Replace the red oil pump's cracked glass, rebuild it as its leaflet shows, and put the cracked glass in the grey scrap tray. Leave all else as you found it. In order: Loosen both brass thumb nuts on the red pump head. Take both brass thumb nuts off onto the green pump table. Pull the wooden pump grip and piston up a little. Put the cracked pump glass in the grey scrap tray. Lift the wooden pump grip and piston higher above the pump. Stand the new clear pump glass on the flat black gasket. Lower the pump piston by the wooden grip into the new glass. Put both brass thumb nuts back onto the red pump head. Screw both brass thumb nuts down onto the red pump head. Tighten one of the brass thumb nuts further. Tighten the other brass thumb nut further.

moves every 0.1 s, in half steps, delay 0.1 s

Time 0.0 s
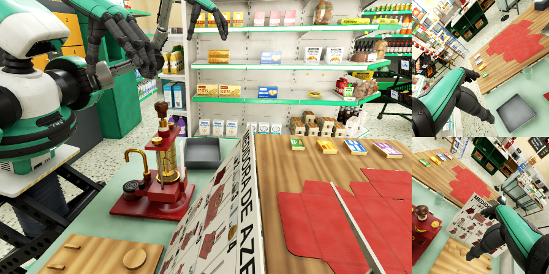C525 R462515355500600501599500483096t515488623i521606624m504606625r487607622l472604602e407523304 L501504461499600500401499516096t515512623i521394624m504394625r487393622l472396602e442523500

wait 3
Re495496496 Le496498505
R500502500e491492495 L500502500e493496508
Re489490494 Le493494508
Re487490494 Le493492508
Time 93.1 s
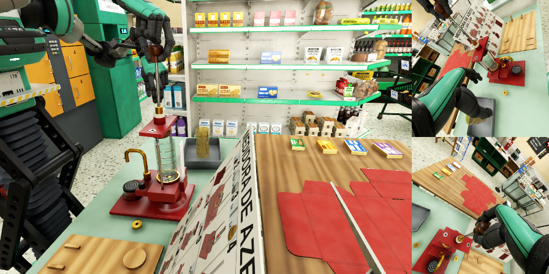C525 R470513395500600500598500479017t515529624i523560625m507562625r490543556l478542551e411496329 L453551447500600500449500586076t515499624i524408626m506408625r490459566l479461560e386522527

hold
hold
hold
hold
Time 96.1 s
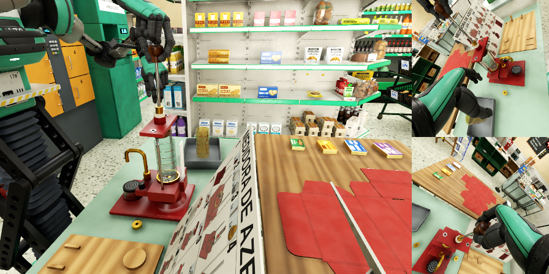C525 R471513395500600500598500479017t515529624i523560625m507562625r490543556l478542551e411496329 L453551447500600500449500586076t515499624i524408626m506408625r490459566l479461560e386522527

hold
hold
hold
hold
hold
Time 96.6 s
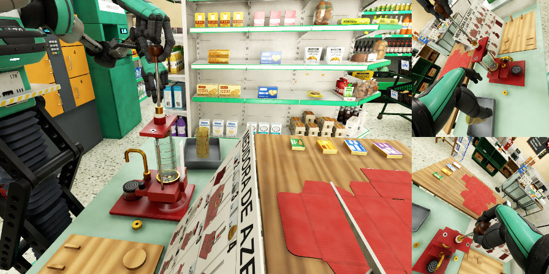C525 R471513395500600500598500479017t515529624i523560625m507562625r490543556l478542551e411496329 L453551447500600500449500586076t515499624i524408626m506408625r490459566l479461560e386522527

hold
R502498501
R504500501e501494498
R504502501
R502500501500502500500
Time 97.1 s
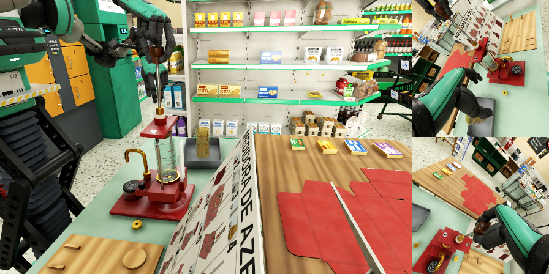C525 R471514395500600500598500479017t515529624i523560625m507562625r490543556l478542551e411496329 L453551447500600500449500586076t515499624i524408626m506408625r490459566l479461560e386522527

R502500501
R504500501
hold
hold
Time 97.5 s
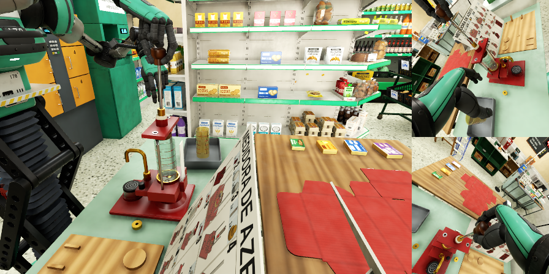C525 R472515395500600500598500478017t515529624i523560625m507562625r490543556l478542551e411496329 L453551447500600500449500586076t515499624i524408626m506408625r490459566l479461560e386522527

R498496499
hold
hold
hold
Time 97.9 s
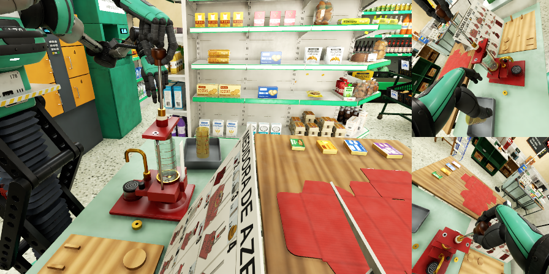C525 R472515395500600500598500479017t515529624i523560625m507562625r490543556l478542551e411496329 L453551447500600500449500586076t515499624i524408626m506408625r490459566l479461560e386522527

R498496499502502501500
hold
hold
R500494500
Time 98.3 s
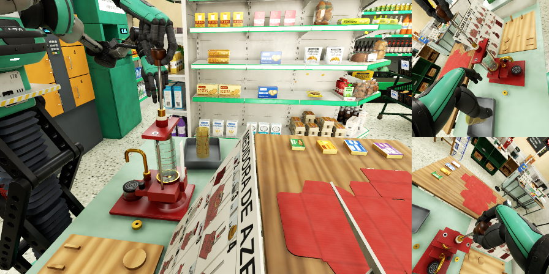C525 R472515395500600501597500478017t515529624i523560625m507562625r490543556l478542551e411496329 L453551447500600500449500586076t515499624i524408626m506408625r490459566l479461560e386522527

hold
R500496500500502500500
R498500499
R497504501
